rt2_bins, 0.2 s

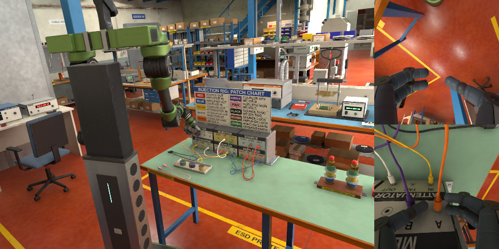R 631 -171 123, 27 -2 -96, 18 98 3, 26, tips 0 -23 129, 12 21 130, -12 21 130. L 371 319 135, 25 11 -96, -42 91 0, 27, tips 0 23 129, 12 -21 131, -12 -21 131. Base. Camera -1069 -805 838, 88 35 -33, 34 -94 -9

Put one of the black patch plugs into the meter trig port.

0 127 128 133 128 128 128 200 128 130 128 128 128 128 128 128 128 128 128 128 128 128 128 201 128 128 128 128 128 128 128 128 128 128 128 128
